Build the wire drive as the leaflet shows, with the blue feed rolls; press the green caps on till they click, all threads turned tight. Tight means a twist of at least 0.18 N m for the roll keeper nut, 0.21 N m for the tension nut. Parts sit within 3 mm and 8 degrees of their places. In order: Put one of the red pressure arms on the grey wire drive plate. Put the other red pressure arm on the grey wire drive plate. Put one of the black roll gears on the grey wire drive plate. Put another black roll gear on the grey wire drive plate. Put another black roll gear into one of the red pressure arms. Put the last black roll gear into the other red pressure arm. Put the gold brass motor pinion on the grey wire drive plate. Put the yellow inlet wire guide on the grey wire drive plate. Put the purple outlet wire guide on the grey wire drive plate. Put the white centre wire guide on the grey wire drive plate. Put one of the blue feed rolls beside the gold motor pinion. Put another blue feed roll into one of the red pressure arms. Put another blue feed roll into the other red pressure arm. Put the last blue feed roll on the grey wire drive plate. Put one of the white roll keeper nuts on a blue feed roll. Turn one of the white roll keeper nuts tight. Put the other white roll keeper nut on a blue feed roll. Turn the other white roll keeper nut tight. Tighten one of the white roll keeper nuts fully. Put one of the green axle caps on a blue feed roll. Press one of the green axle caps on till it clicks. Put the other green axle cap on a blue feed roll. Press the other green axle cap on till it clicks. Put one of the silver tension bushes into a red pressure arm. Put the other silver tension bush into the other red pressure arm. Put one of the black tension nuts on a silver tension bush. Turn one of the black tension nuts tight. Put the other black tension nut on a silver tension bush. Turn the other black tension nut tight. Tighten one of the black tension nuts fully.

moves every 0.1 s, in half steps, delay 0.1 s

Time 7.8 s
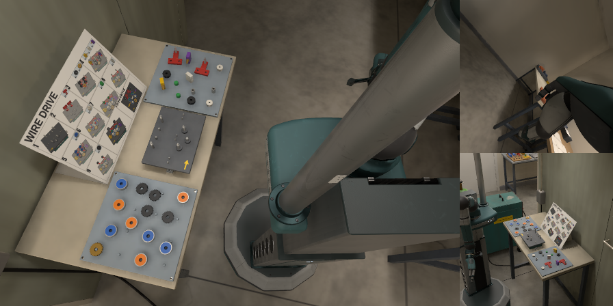C566 R641702420533591526527464589045t515506624i516588625m506544574e620576377

R418494570493470495500
R415492567492470493500
R412492562492470493500
R408492558495470494500
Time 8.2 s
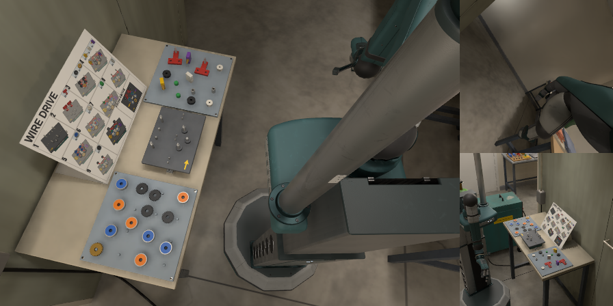C566 R624701435532591528504469595045t515506624i516588625m506544574e607573381

R407490553495472494500
R403488549495472494500
R401486543495472494500
R400488538495472494500
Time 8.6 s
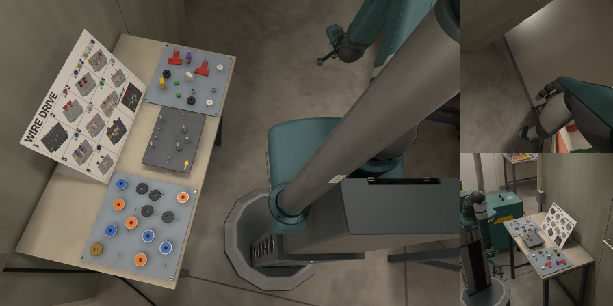C566 R604698446530590531482474595045t515506624i516588625m506544574e595571384

R398486535497472492500
R396486529497472492500
R395486525497472492500
R395486519497472492500
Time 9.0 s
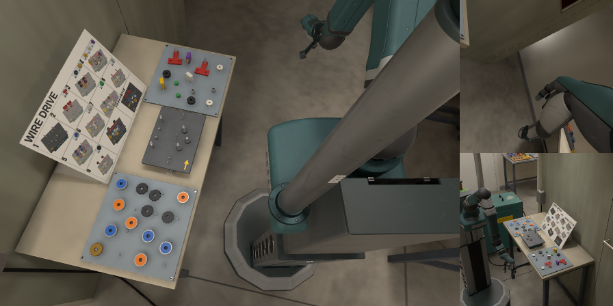C566 R585696453529589534463478590045t515506624i516588625m506544574e583570383

R394484515497474492500
R393482511498474494500
R393482506498474494500
R393482501497474492500
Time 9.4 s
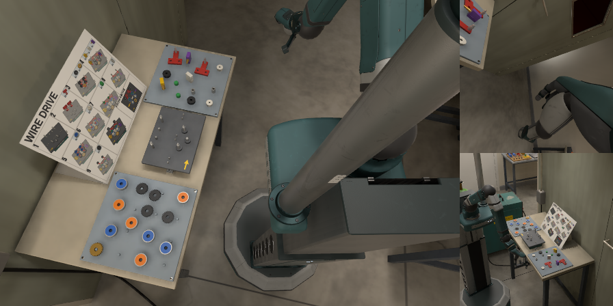C566 R559692457527588538442483580045t515506624i516588625m506544574e572568381

R393482498498474491500
R394482492499474493500
R395480486499474493500
R394480482499474493500
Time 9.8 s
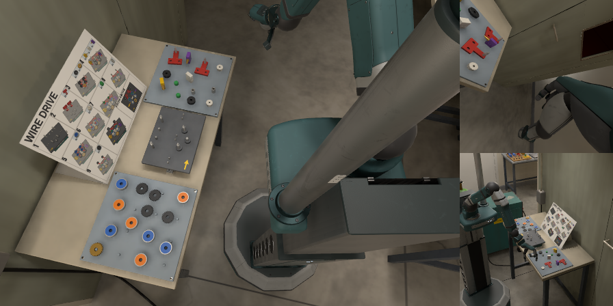C566 R537688456525587542426489567045t515506624i516588625m506544574e562566378

R397480480499474493500
R398480474499474493500
R398478471501476494500
R400478467501476494500
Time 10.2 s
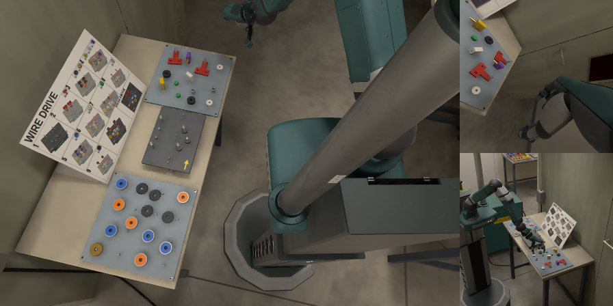C566 R517684452522586546415493553045t515506624i516588625m506544574e553565373

R403478462499476493500
R411478461501476494500
R422480463501480494500
R435486467499484496500
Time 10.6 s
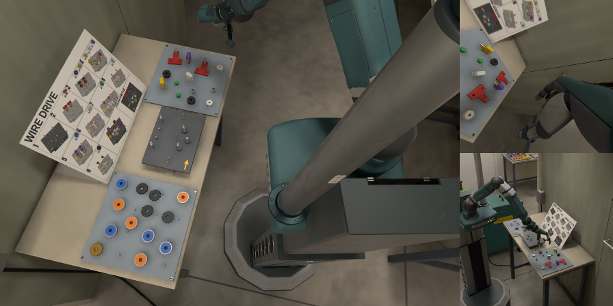C566 R495678444517585551406498535045t515506624i516588625m506544574e546563367

R449488474500488497500
R471492482502492499500
hold
R498500497
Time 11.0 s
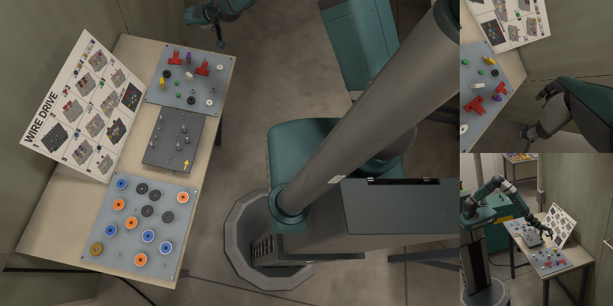C566 R486676440515584552404500527045t515506624i516588625m506544574e543562364

hold
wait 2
R500502500
R500512500e500514500
R500528500e500528500
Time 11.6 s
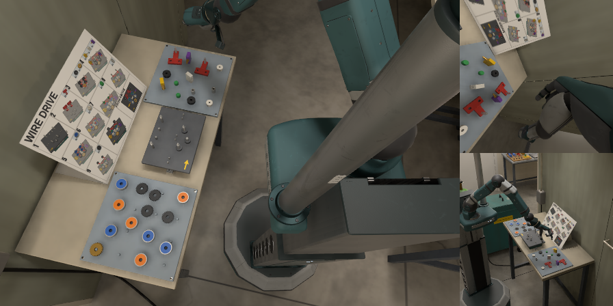C566 R486677440514584552404500527045t515506624i516588625m506544574e542563364

R500540500e500538500
R501548502e498544504
R503548500e498544504
R500542500e498540501
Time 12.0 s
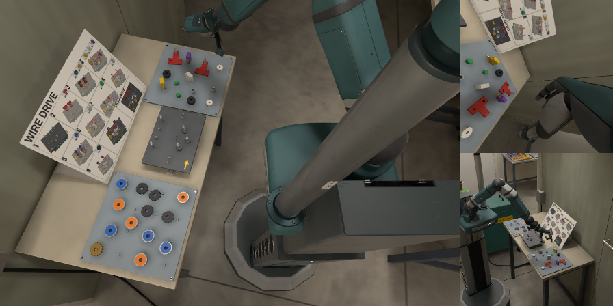C566 R486685440514584552404500527045t515506624i516588625m506544574e542571364

R500538500e500540500
R500538500e502540499
R502542499e500542500
R502540499e500540500
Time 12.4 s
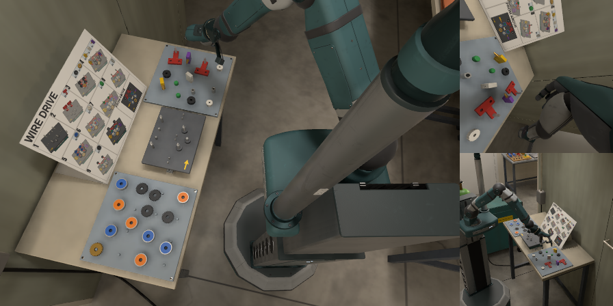C566 R486694440514584552404500527045t515506624i516588625m506544574e542580364

R500538500e500540500
R500538500e500540500
R500540500e500540500
R500536500e502538499
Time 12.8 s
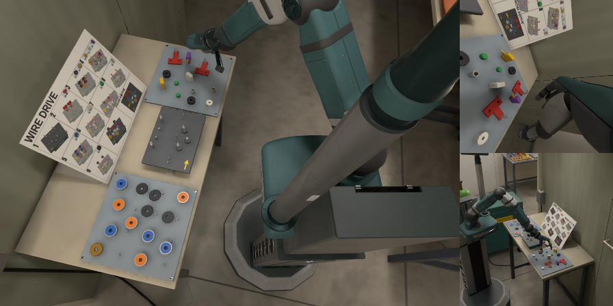C566 R486703440514584552404500527045t515506624i516588625m506544574e542589364

R500526500e503532495
R500512500e503518495
hold
R500500500
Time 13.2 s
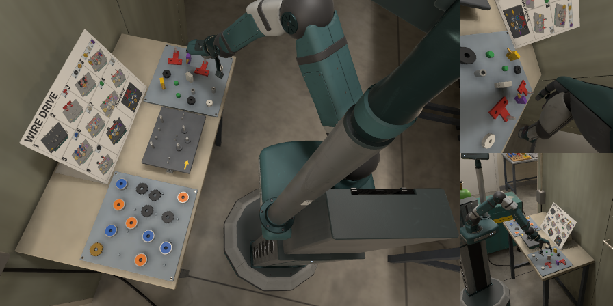C566 R486709440514584552404500527045t515506624i516588625m506544574e543595364

hold
hold
R497522505
R493544511
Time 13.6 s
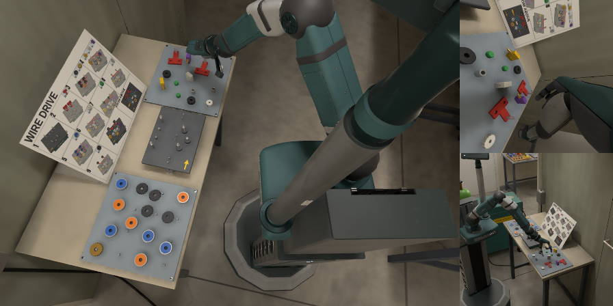C566 R486709440514584552404500527045t515506624i516588625m506544574e542595364

R494560512
R495568509502498499500
R497568505
R497564502
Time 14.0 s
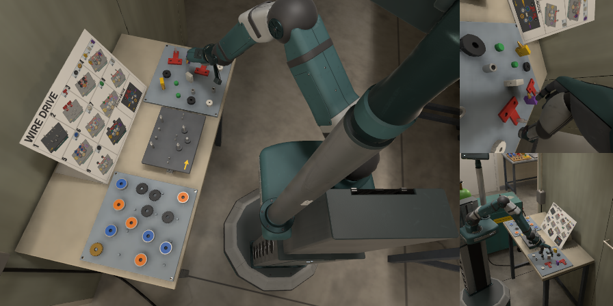C566 R484723442515584552404501526045t515506624i516588625m506544574e538604369

R498554501
R499544498
R499534498
R500524500
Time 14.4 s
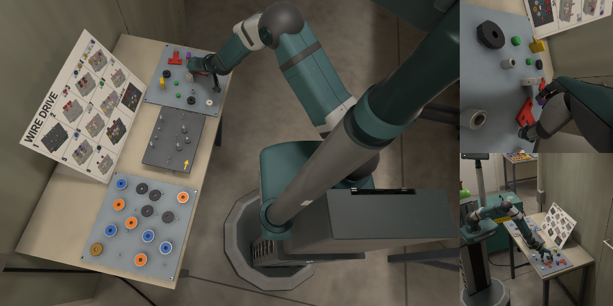C566 R484734442515584553404500526045t515506624i516588625m506544574e535613373

R500512500
R500502500
Rt500505500i500495500
hold
Rt500505500i500495500
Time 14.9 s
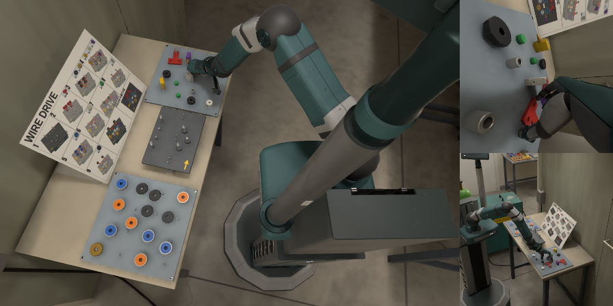C566 R484737443514584553404500526044t515506624i515587625m506544574e534615374

Rt500504500i500495500
Rt500504500i500495500
Ri500495500
Rt501501500i500498500
Rm500500498
hold
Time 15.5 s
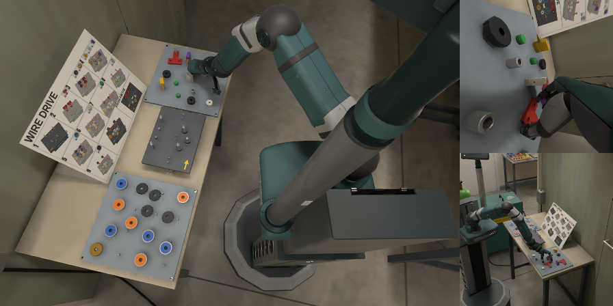C566 R484737443515584553404500526036t515511624i515582625m506544573e534615374

Rt500502500i500497500m500500497
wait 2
R500500503490508503500
R501498504479518506500
R501498504476524509500
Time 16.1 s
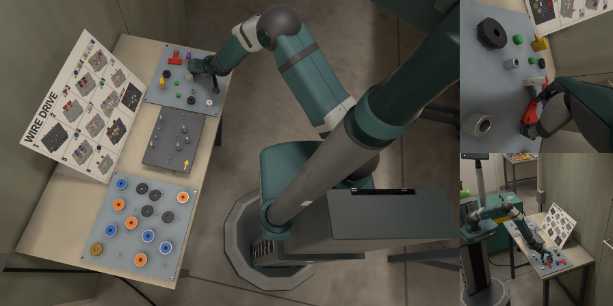C566 R484737443516587548405500531036t514511624i515581625m506544571e534615374

R499498506477524510500
R499498506477526510500
R501500504479526512500
R502500503482526512500
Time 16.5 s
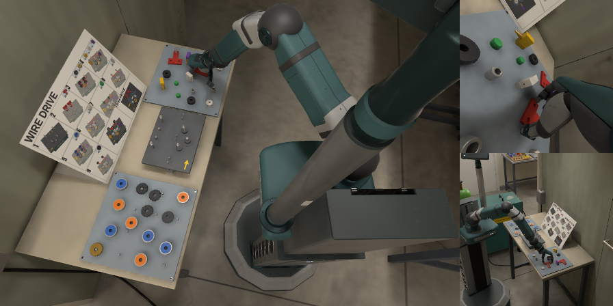C566 R484736443516595528412500548036t514511624i515581625m506544571e535615375

R504500505482526512500
R502500506482526512500
R502500506484528512500
R504500505486528514500
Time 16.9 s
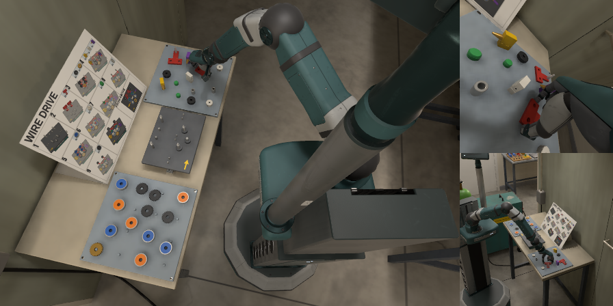C566 R484736443511599512424500565036t514511624i515581625m506544571e536616376

R504500502486528514500
R504500502487528516500
R502500503488528517500
R502500503490528516500
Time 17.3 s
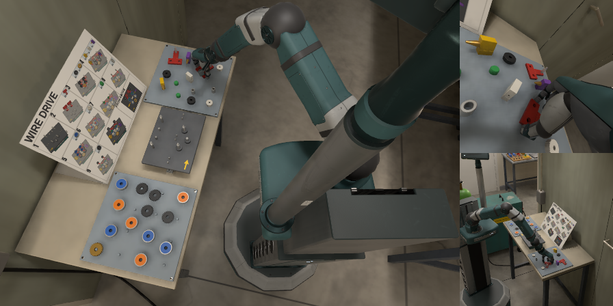C566 R484736443501600501440500580036t514511624i515581625m506544571e537616377

R505502503490528516500
R507502502491528517500
R506500501492528519500
R503500500492528519500
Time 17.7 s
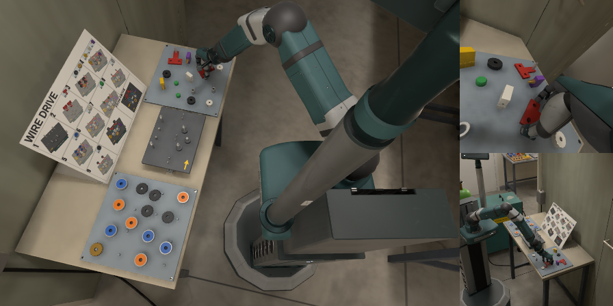C566 R484736443487599494459500591036t514511624i515581625m506544571e538616377

R503502500493528521500
R506502501493526521500
R506502501496526521500
R504502499497526522500
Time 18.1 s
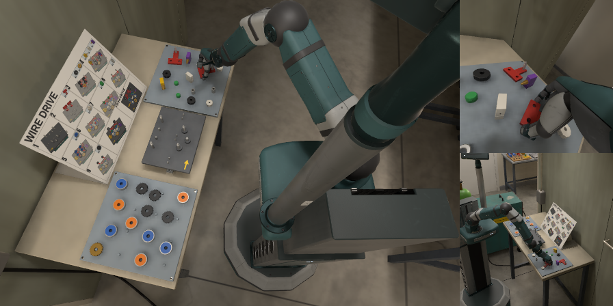C566 R485736443470595493479501598036t514511624i515581625m506544571e539615378

R506504498499524524500
R506504498499524524500
R506504498498524527500
R506504501501522527500
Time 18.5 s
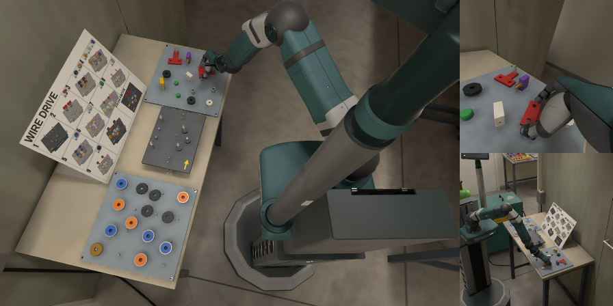C566 R485736443452588498497500600036t514511624i515581625m506544571e539616378

R507506499501518524500
R504504499502512516500t500501500i500499500
Rt500499500i500501500
R501502502500500500500t500496500i500504500
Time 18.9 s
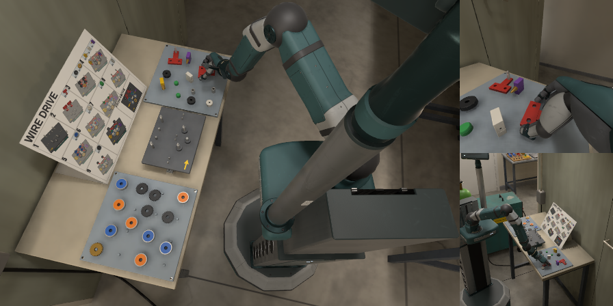C566 R485736443440580505509500600036t515511624i515581625m506544571e539618379

Rt499494500i500505500
Rt499495500i500505500
hold
Rt499497500i500503500
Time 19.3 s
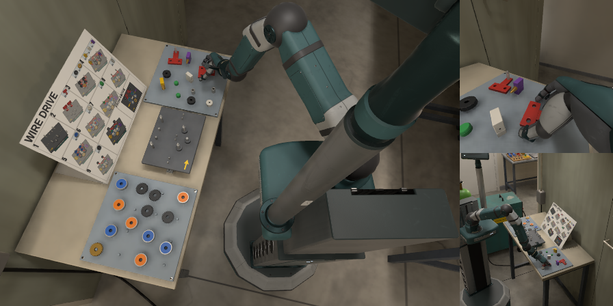C566 R485737443440580505509500600043t515507625i515586625m506544571e539618379

hold
Ri499502500
Rt498499500
Rt500501500i500498500m500500503
Rt500502500m500500502
R500498500m500500501
R498486501502498499500t500501500i500499500
R498472501503496495500t500498500i500503500m500500501
R497472500507488489500t500496500i500506500m500500502
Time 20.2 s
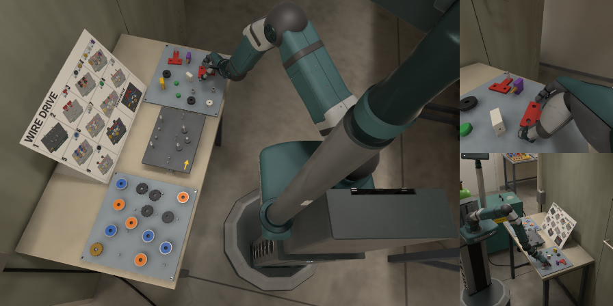C566 R485735443440580505508500600044t515506625i515586625m506544572e539617379

R497482500511482481500
R497488500514478479500
R497490500515476478500
R499488498515476478500
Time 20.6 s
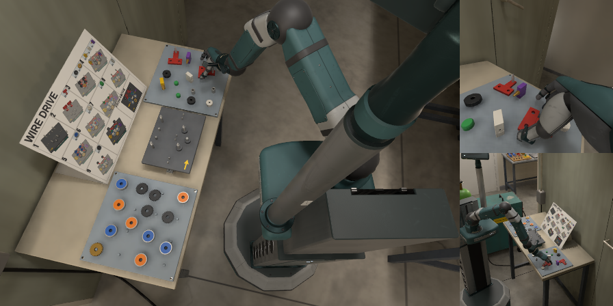C566 R485731443450586505495492600050t515502625i515592626m506544574e540613377

R499488498514478479500
R499490498513478477500
R499492498513478477500
R502492499514478479500
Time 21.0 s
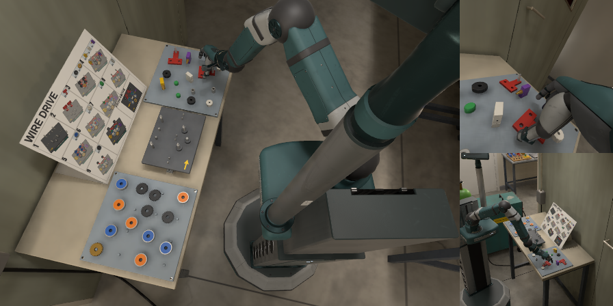C566 R485729443464593507476484596051t515502625i515592626m506544574e540610376

R503492498514478479500
R505496496514478479500
R505502496514476479500
R503504498514476479500
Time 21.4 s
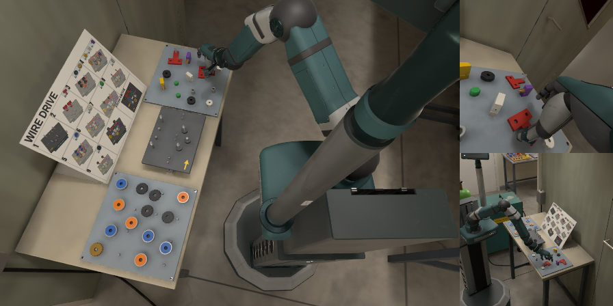C566 R487728443478597512457479588051t515502625i515592626m506544574e540609375

R503506498514478479500
R503508498514478479500
R502508496514476479500
R502508496514476479500
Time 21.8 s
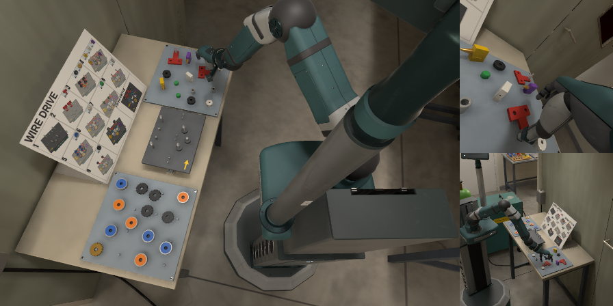C566 R488729443492598520439479576051t515502625i515592626m506544574e540609374

R502508496514476479500
R500508497514478479500
R500510497514478479500
R500510497514476479500
